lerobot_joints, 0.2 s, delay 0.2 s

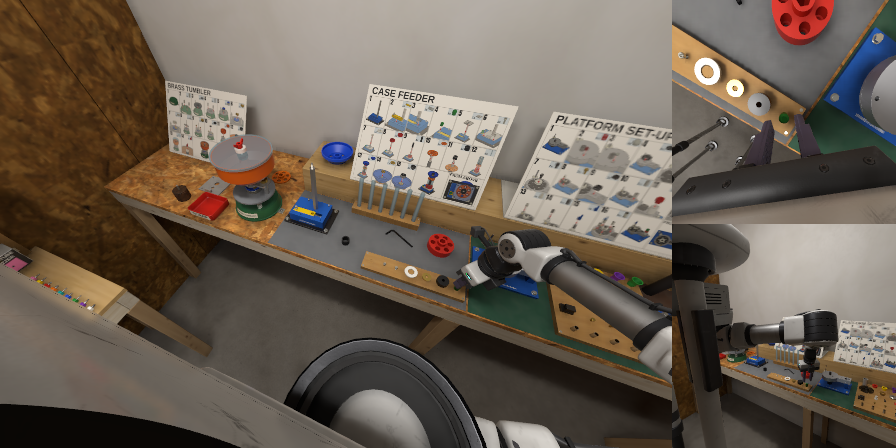R joints 82 101 -110 115 94 -57 -15, 657 -182 64, 14 12 -98, 71 -71 1, 29. Torso joints 670. Base. Camera 241 29 675, 60 24 -77, 37 -93 0
{"j1.pos": 81.8, "j2.pos": 100.6, "j3.pos": -110.3, "j4.pos": 114.8, "j5.pos": 93.7, "j6.pos": -57.1, "j7.pos": -15.3, "grip.pos": 27, "t1.pos": 669.9, "forward.pos": 0.0, "left.pos": 0.0, "turn_left.pos": 0.0}

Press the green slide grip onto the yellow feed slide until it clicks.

{"j1.pos": 80.7, "j2.pos": 97.4, "j3.pos": -112.9, "j4.pos": 113.2, "j5.pos": 90.7, "j6.pos": -55.8, "j7.pos": -15.4, "grip.pos": 27, "t1.pos": 670.0, "forward.pos": 0.0, "left.pos": -0.1, "turn_left.pos": 0.0}
